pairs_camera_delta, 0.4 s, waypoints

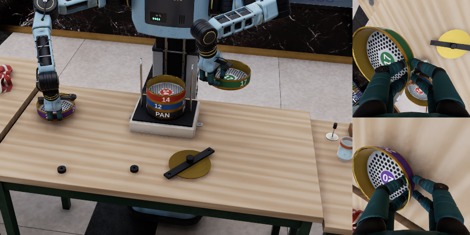R -489 -8 1899, -9 57 82, 17 82 -55, 3, tips 18 -10 131, 19 9 131, -19 9 131, -19 -9 132. L 135 -129 1634, 22 62 75, -64 67 -37, 0, tips 18 5 129, 19 -7 130, -19 -8 130, -19 5 130. Base. Camera 1145, 3 -81 -58

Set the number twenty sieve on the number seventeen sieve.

R: position x=+0 y=+0 z=+0 grip=-3 thumb thumb_x=+0 thumb_y=+22 thumb_z=-12 index index_x=+0 index_y=-30 index_z=-19 middle middle_x=+0 middle_y=-31 middle_z=-20 ring ring_x=+0 ring_y=+32 ring_z=-21 | L: position x=-98 y=-66 z=+13 rotation rx=+1.1 ry=-15.0 rz=-11.0 thumb thumb_x=+0 thumb_y=-22 thumb_z=-13 index index_x=+0 index_y=+39 index_z=-33 middle middle_x=+0 middle_y=+40 middle_z=-34 ring ring_x=+0 ring_y=-37 ring_z=-31 | base forward=+0 left=+0 turn_left=+0.0
